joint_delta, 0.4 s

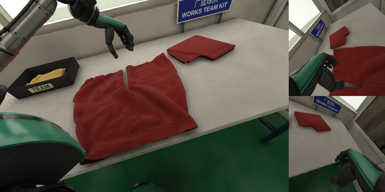R joints 130 61 -91 120 -100 80 -118, 528 -166 980, -1 7 -100, 100 1 0, 48, tips 15 15 124, 21 78 125, 4 78 125, -13 78 122, -27 80 109. L joints 54 89 -14 110 96 -76 9, 504 373 976, -2 -6 -100, -97 26 0, 57, tips 15 -11 124, 21 -83 126, 4 -83 125, -12 -84 122, -27 -85 109. Torso joints 130. Base. Head 33 33. Camera 197 49 1162, 52 46 -72, 52 -84 -15

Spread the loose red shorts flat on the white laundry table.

R499499499500499500501501t500500500i501500500m500500500r500500500l500500500 L547672350459674615344501t500500500i500500500m500500500r500500500l500500500 B500500500 E500500
